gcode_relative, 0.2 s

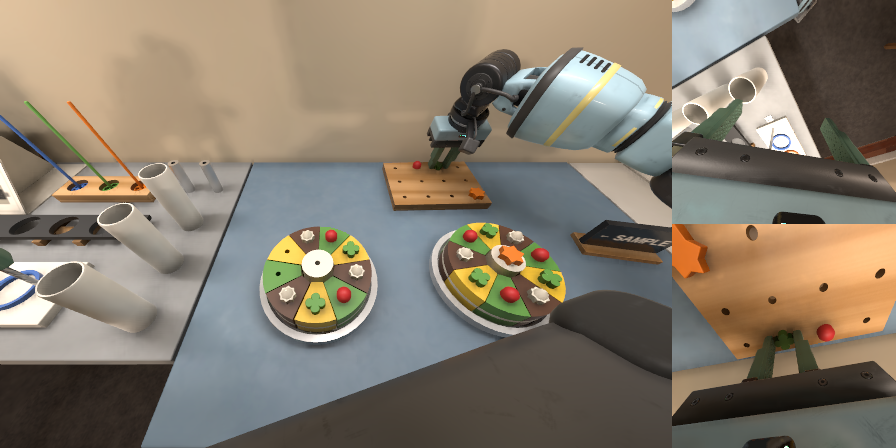R 613 -412 36, 21 -5 -98, 25 97 0, 27. L 379 309 194, -1 0 -100, -58 81 0, 110. Base. Head -16 50. Camera 215 -21 375, 62 -18 -77, -28 -96 0

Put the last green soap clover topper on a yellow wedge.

T1 G91 G1 X-1.1 Y3.4 Z24.0 A0.0 B0.0 C0.0 S21.9
